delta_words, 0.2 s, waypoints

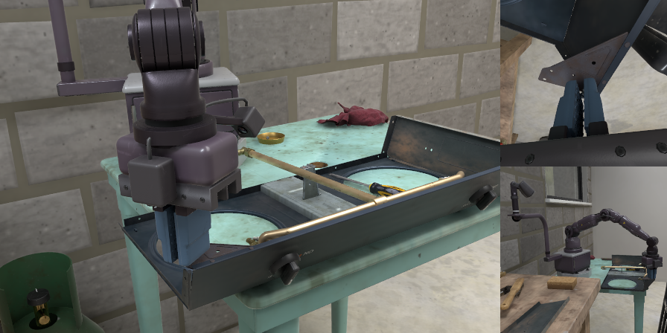R -68 210 406, 0 100 0, 89 0 -45, 6. Camera 307, -1 32 95, 100 4 0

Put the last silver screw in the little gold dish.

R right 4 up 14 away 6 tipnear 2 tipright 1 close 1
